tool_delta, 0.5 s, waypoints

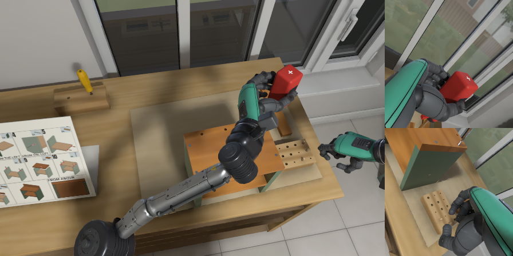R 401 692 289, 0 100 -1, -74 0 68, 10, tips 17 29 106, 18 65 108, 7 43 74, -10 41 66, -21 39 59. L 203 463 374, 84 20 50, 49 9 -87, 36, tips 24 -20 125, 21 -72 126, 3 -70 126, -13 -68 122, -28 -65 109. Base. Camera 880, 1 87 50, 100 -1 0

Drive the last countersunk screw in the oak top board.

R500500500500500500501t500500500i500500500m500500500r500500499l500500500 L491501503500500499484t501475493i499516496m501507497r500503500l500500500 B500500500
